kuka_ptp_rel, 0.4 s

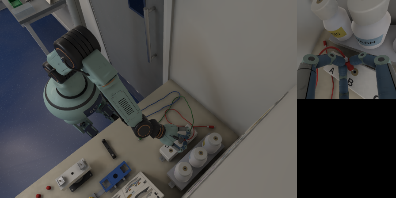R joints 6 31 110 112 30 11, 612 49 83, 65 39 -65, -24 -71 -66, 8, tips 0 -12 130, 11 9 133, -9 -3 130. Torso joints 269. Base. Camera 656 -250 922, -31 40 -86, 84 54 -5

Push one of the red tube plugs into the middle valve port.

PTP_REL {A1 0.14, A2 0.77, A3 0.48, A4 1.83, A5 0.56, A6 -2.23}
GRIP(0.0)
SET_index({index_x 1.0, index_y -2.0, index_z -0.1})
